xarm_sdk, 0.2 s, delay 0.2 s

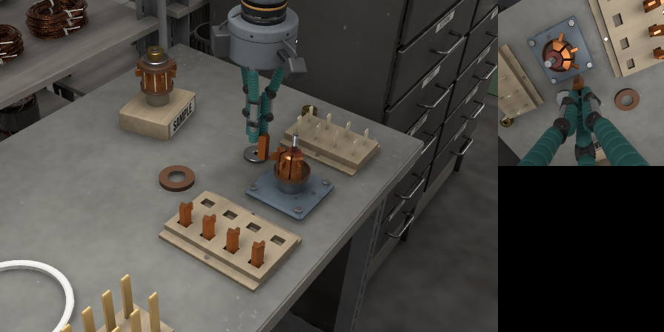R 630 115 101, 0 0 -100, -22 98 0, 6. Camera 247 849 689, 37 -69 -62, -86 -50 4
arm.set_servo_cartesian([630.3, 114.8, 100.8, 179.9, 0.2, -167.3])
arm.set_gripper_position(43)

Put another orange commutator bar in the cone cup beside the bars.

arm.set_servo_cartesian([622.5, 103.2, 99.0, 180.1, 0.0, -155.3])
arm.set_gripper_position(0)
